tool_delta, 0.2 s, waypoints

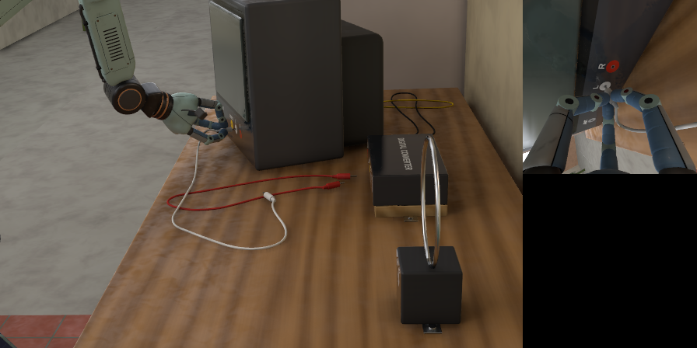R -120 510 1657, 73 50 46, -57 82 3, 6, tips 0 -9 142, 11 3 144, -11 4 144. Base. Camera 569, -2 35 94, 100 6 0

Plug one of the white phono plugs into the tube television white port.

R500499502499507489494t500500500i492499496m508499497 B500500500
